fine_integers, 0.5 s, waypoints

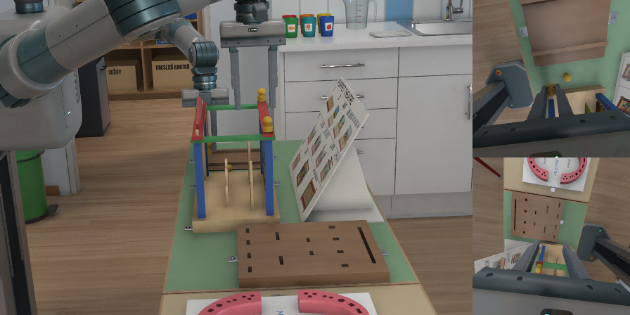R 550 -223 308, 0 0 -100, -100 0 0, 60. L 432 269 63, 0 -14 -99, 100 0 0, 21. Base. Camera 501 -1658 660, 0 95 -31, 100 -2 -4
54995,-22278,30766,-22158,22219,-31,5972,43154,26900,6266,21457,21502,-1443,2089,0,0,0

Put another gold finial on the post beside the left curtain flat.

54994,-22255,30757,-22154,22216,-29,5972,42912,25064,21392,21503,21506,-1482,30,-9,-10,3
